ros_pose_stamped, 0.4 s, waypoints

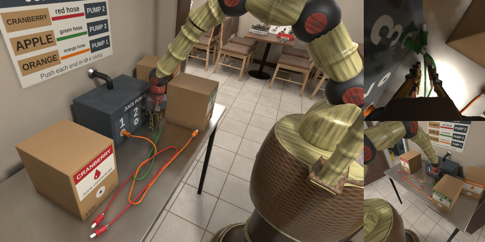R 677 173 22, 9 -3 -100, -61 -79 -3, 20. Base. Camera 36 769 686, 51 -64 -58, -74 -67 9
pose: {position: {x: 0.6772, y: 0.1733, z: 0.0216}, orientation: {x: -0.945, y: 0.324, z: -0.049, w: 0.000}}
gripper: {position: 0.0197}
base: {forward: 0.0000, left: 0.0000, turn_left: 0.000}

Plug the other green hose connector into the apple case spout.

pose: {position: {x: 0.6766, y: 0.1728, z: 0.0206}, orientation: {x: -0.945, y: 0.323, z: -0.050, w: -0.004}}
gripper: {position: 0.0000}
base: {forward: 0.0001, left: -0.0001, turn_left: -0.001}
